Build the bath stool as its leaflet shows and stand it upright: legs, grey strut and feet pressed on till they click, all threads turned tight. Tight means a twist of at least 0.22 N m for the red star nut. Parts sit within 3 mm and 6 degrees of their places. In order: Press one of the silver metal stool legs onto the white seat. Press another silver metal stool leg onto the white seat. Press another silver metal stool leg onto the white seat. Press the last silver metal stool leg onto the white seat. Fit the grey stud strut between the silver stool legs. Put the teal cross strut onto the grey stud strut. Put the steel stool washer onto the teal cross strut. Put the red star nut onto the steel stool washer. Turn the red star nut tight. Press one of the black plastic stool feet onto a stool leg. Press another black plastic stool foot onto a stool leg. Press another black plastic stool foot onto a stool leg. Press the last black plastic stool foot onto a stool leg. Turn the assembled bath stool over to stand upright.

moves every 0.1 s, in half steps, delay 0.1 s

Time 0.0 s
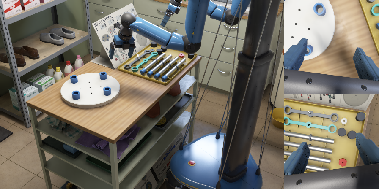C534 R531702745459590513522496597094e623678706 L470713653478595521591512539094e558682629

hold
R500494500 L500494500
R500482500e500482500 L500482500e500482500
R500470500e500468500 L500470500e502468500
R500472500e502468500 L500472500e502468500
R502484498e502484500 L502484500e500482500
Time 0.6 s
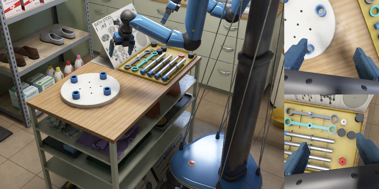C534 R531697745459590513522496597094e623675706 L470708653478595521591512539094e557679629

hold
hold
hold
hold
hold
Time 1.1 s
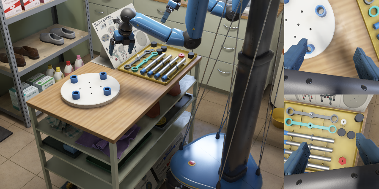C534 R531696745459590513522496597094e623673706 L470707653478595521591512539094e558677629

L500500498 B500501503
B499502511
B498503520
B497505529
B496507538
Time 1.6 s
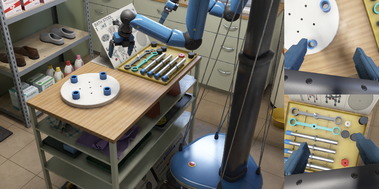C534 R527696740458590511518497598094e621673705 L469707646477595520589512543094e558677627

B495508547
B494509555
B494511561
B493511567
B492512572
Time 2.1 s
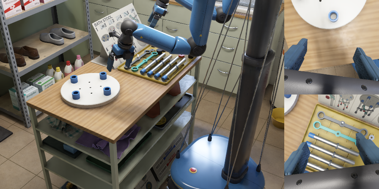C534 R508696714457590502498497600094e608673699 L470707610474595515579512560094e561677611

B492513575
B492513578
B491513580
B491513580
B492513578
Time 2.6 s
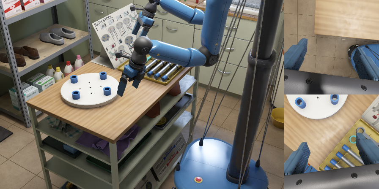C534 R490696670458590489468496595094e590673686 L485708560470595507558512581094e571677588

B492513576
B492512572
B493511568
B494510562
B494510556
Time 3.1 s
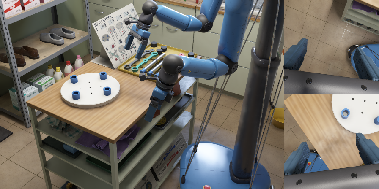C534 R486696626463590478443496582094e578673669 L512707519470595499533512594094e587677569

L500498502 B495509549
R500500502 B496507540
B497505531
B498504522
B499502513
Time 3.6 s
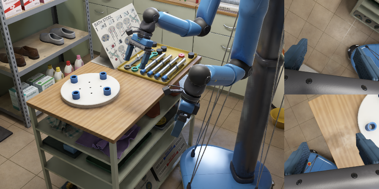C534 R489696601467590473431496572094e573673657 L532707499470595494518512598094e599677560

hold
hold
hold
hold
hold
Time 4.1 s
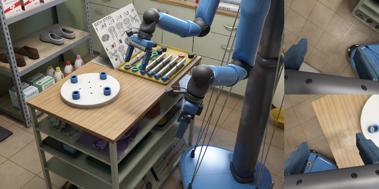C534 R490696600467590472430497571094e572673656 L533707498470595493516512598094e601677559

R504506517507486505500
R508514535515470510460
R512520552518460514460
R515522562522452517460
R517526573528442520500
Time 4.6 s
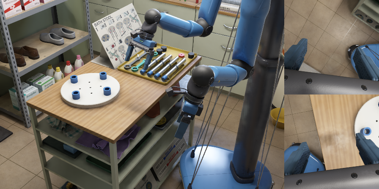C534 R492700608466590474416483551094e576674659 L533707498470595493516512598094e601677559

R518530581530434522460
R518534583530432520461
R518534583532432520500
R520532585532430520500
R520532587530428520500
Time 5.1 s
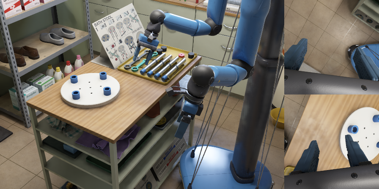C534 R497708630464590477410460485052e589677668 L533707498470595493516512598094e601677559

R518532587528430520500
R520532587528430520500
R519532589526428521500
R517532589526428521500
R518532587526430521500
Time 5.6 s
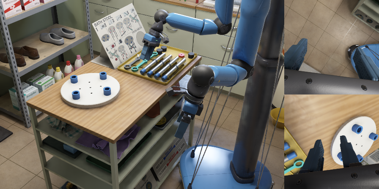C534 R502717655463589474451457424035e602677671 L533707498470595493516512598094e601677559

R518532585524432521500
R518532585522432521500
R518532587519432523500
R517530589519432525500
R517530589519432525500
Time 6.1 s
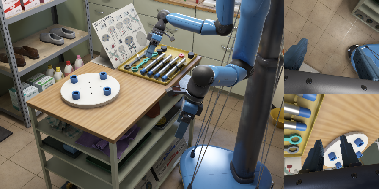C534 R507726679463587467517471406035e603676667 L533707498470595493516512598094e601677559

R517532591517432524500
R519534595515432526500
R516536587513436524500
R513540574509444521500
R508548549506460515500
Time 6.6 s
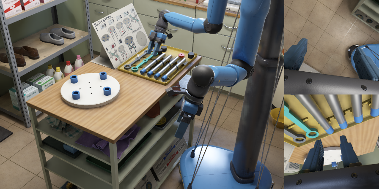C534 R512736703466583455574493433035e591677674 L533707498470595493516512598094e601677559

R503552527505476509500
R499538510505488505500
R498514502
R500502498
R500498500500500500500
